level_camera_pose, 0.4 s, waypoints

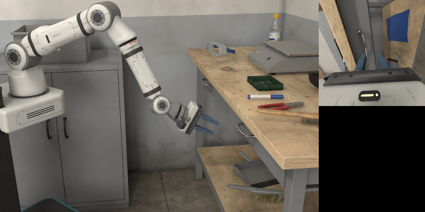R 192 572 1339, 89 45 10, -45 89 0, 33. Camera 644, 0 34 94, 100 1 0
R548643585589545510455589500033

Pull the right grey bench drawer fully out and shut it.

R573648588590543510458590496033
